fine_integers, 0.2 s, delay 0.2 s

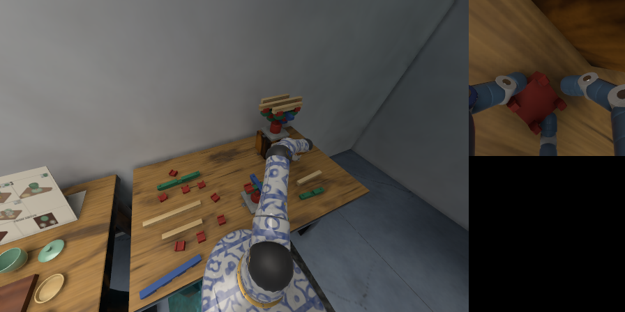R 552 -525 39, 47 -16 -87, 15 -95 26, 40, tips 0 -30 146, 20 12 144, -26 17 146. Base. Head -24 45. Camera 15 117 803, 65 -29 -70, -41 -91 0
55219,-52529,3891,28258,3125,6783,4018,0,-2987,14591,2038,1182,14439,-2568,1708,14605,0,0,0,-4215,7818

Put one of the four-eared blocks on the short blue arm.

53048,-45570,11316,28344,3930,6925,2518,0,-2416,14431,2027,1177,14444,-2043,918,14393,-3,0,1,-4221,7821
